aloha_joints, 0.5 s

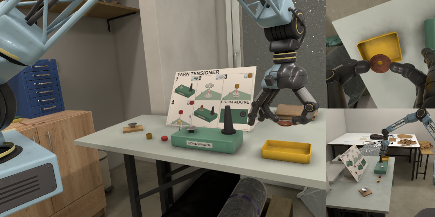R joints 46 48 35 82 -30 59 -87, 768 -315 111, 0 0 -100, 12 99 0, 38, tips 0 -33 158, 30 95 176, 0 28 161, -30 95 176. Torso joints 497. Camera 43 -577 321, 66 73 -19, 72 -68 -10
[0.795, 0.831, 0.614, 1.432, -0.518, 1.037, -1.526, 0.25, 0.000, -0.033, 0.158, 0.030, 0.095, 0.176, 0.000, 0.028, 0.161, -0.030, 0.095, 0.176, 0.497]

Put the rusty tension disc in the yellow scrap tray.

[0.767, 0.895, 0.579, 1.436, -0.545, 0.967, -1.504, 0.15, 0.000, -0.028, 0.156, 0.030, 0.095, 0.176, 0.000, 0.021, 0.158, -0.030, 0.095, 0.176, 0.497]
